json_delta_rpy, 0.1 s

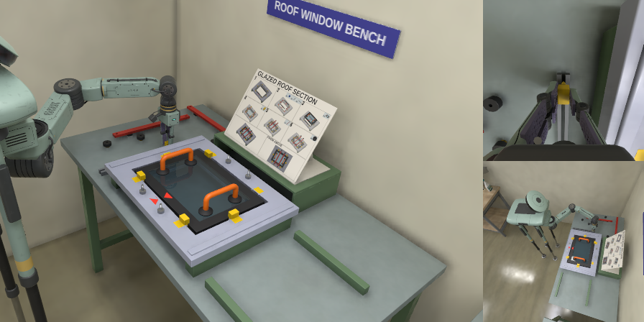R 794 57 62, 0 0 -100, -12 -99 0, 19. Base. Camera -147 -1172 953, 64 55 -53, 69 -72 8

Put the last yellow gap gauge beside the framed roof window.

{"arm": {"position": {"x": -0.1, "y": -0.5, "z": 5.9}, "grip": 0.09}}
